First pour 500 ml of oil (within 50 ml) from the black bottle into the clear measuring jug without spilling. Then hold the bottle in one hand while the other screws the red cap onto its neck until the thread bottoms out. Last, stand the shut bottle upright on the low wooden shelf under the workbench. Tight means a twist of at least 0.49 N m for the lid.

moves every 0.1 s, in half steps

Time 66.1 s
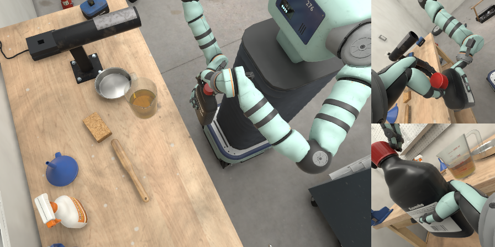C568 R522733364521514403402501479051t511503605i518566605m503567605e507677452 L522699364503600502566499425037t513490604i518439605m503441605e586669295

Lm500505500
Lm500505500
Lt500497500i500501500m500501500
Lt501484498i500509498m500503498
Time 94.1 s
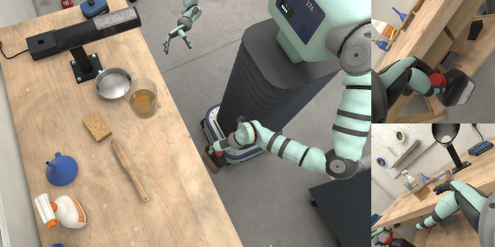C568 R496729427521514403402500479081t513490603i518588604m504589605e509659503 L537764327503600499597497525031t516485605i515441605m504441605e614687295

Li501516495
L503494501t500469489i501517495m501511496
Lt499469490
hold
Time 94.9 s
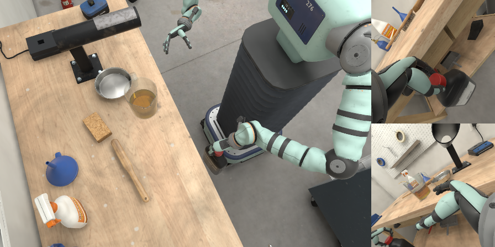C568 R496729427521514403402500479081t513490603i518588604m504589605e509659503 L537763327503600499597497525031t515484605i515440605m504440606e615687295

L502494499
hold
hold
hold
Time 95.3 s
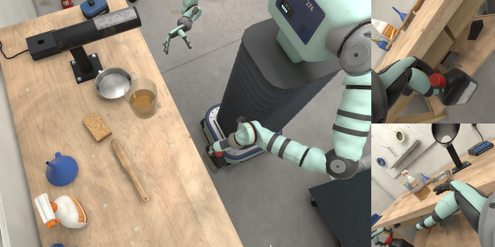C568 R496729427521514403402500479081t513490603i518588604m504589605e509659503 L537763327503600499597497525031t513484605i516440605m504440606e615687295

hold
R503502501e504508505 L501500502e503510503
R503510501e507520512 L503510501e509526507
R503520501e509530516 L503518501e513538505
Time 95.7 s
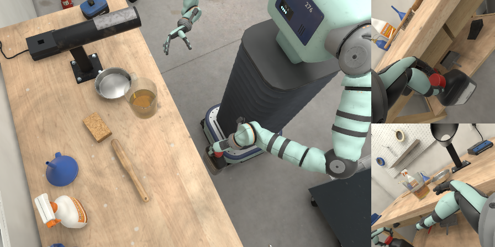C568 R496732427521514403402500479081t513490603i518588604m504589605e510661504 L537766327503600499597497525031t512484605i516440605m504440606e616689296

R503526501e509538516 L503524501e511546506
R501534502e506544515 L500530500e511552506
R500540500e505550513 L500538500e509556507
R502546499e506556510 L503546501e510560509
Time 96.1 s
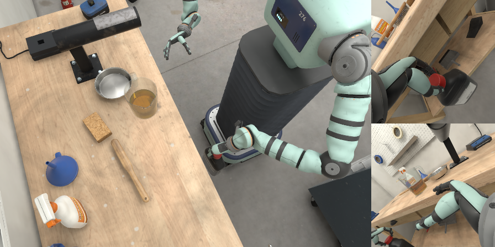C568 R496741427521514403402500479081t513490603i518588604m504589605e512671507 L537775327503600499597497525031t512484605i516440605m504440606e618701297

R503546501499500498500e506554508 L503544501e510558509
R503540501e501548508 L503536501500500500500e506552504
R503536501e499544509 L503534501e504550500
R503538501e501546508 L503538501e503552503
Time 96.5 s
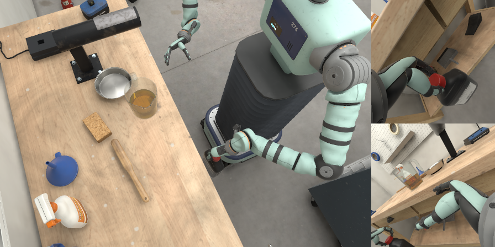C568 R496751427521514403402501479081t513490603i518588604m504589605e512683509 L538785327503600500597497525031t512484605i516440605m504440606e620713299

R503536501e500544506 L503536501e503550503
R503536501e498544505 L503534501e503548501
R501540502e498546505 L500536500e503550501
R501538502e498546505 L500536500500500500500e503550501
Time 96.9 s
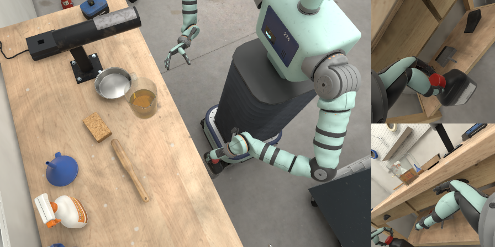C568 R496761428521514403402501479081t513490603i518588604m504589605e512693511 L538795327503600500597497525031t512484605i516440605m504440606e621725299

R502538499e498546505 L503536501e503550501
R502536499e498544505 L503536501e503548501
R503536501e498542505 L502532499e503548501
R503538501e498544505 L503536501e503548501
